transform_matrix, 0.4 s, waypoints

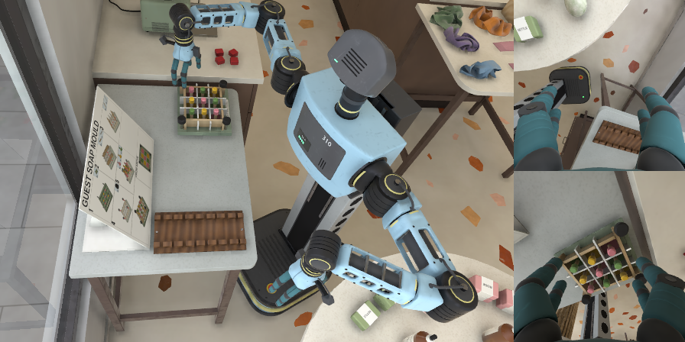R 266 -534 1031, -6 7 -100, -78 -62 0, 100, tips 18 -58 131, 19 58 131, -19 58 131, -19 -58 131. L 345 296 1050, 0 0 -100, 100 -5 0, 112, tips 19 66 131, 19 -66 131, -19 -66 131, -19 66 131. Base. Camera 746 455 2031, -40 -42 -81, -85 51 16
right matrix: 0.620 -0.783 -0.055 0.266 -0.780 -0.622 0.071 -0.534 -0.090 -0.001 -0.996 1.031; gripper: 0.100; thumb: 0.018 -0.058 0.131; index: 0.019 0.058 0.131; middle: -0.019 0.058 0.131; ring: -0.019 -0.058 0.131
left matrix: 0.054 0.999 0.003 0.345 0.999 -0.054 0.001 0.296 0.002 0.002 -1.000 1.050; gripper: 0.112; thumb: 0.019 0.066 0.131; index: 0.019 -0.066 0.131; middle: -0.019 -0.066 0.131; ring: -0.019 0.066 0.131
base: 0.000 0.000 0.000

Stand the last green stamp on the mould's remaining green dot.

done
